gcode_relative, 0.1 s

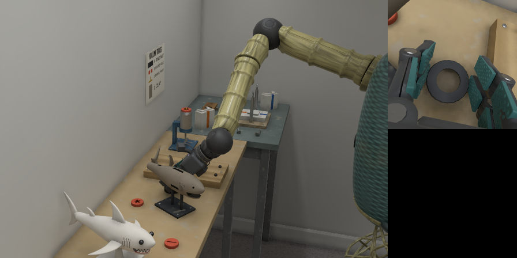R 761 135 39, 69 10 -71, 16 -99 1, 56. Camera 117 1463 808, 36 -86 -37, -92 -40 3

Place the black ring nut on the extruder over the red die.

G91 G1 X-5.9 Y-0.9 Z7.6 A0.0 B0.0 C0.0 S43.8
